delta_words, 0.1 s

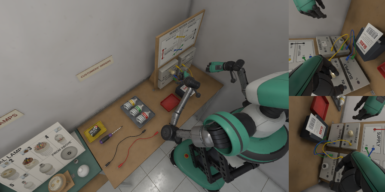R 484 824 777, 5 72 70, -99 10 -3, 14, tips 15 26 125, 15 68 125, 6 43 74, -10 40 66, -21 39 60. L 221 817 663, -58 71 39, -62 -7 -78, 13, tips 14 -27 124, 15 -67 125, 6 -44 74, -10 -40 66, -22 -39 60. Base. Camera 1053, -3 84 55, 100 4 0

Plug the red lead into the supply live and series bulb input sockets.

R right 0 close 1t500501500i500499500m500500500r500500500l500500500 L right 0 open 1t500500500i500500500m500500500r500500500l501500500 B498502503
